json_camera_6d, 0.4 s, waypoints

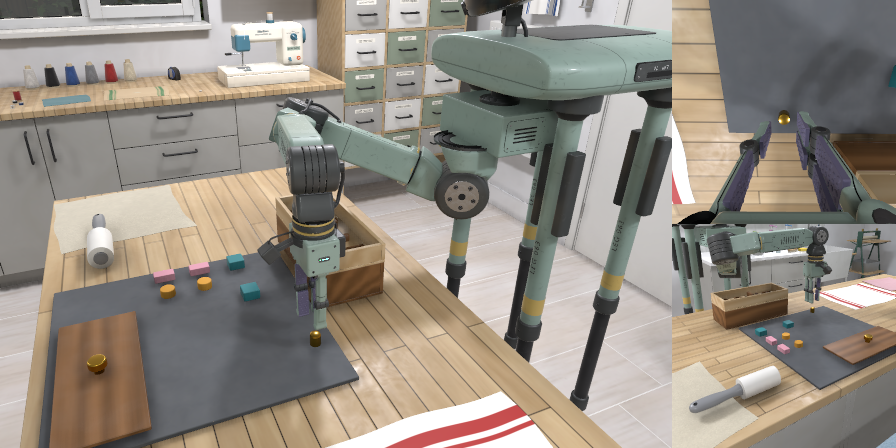R -34 142 851, 0 89 45, -40 -42 82, 32. Base. Camera 585, 0 -89 -45
{"arm": {"position": [-0.034, 0.142, 0.851], "rotation": [-0.919, 0.175, -0.354, -0.395, -0.415, 0.819], "gripper": 0.032}, "base": [0.000, 0.000, 0.000]}

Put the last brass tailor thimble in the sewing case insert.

{"arm": {"position": [-0.035, 0.180, 0.870], "rotation": [-0.919, 0.175, -0.354, -0.395, -0.414, 0.820], "gripper": 0.032}, "base": [0.000, 0.000, 0.000]}
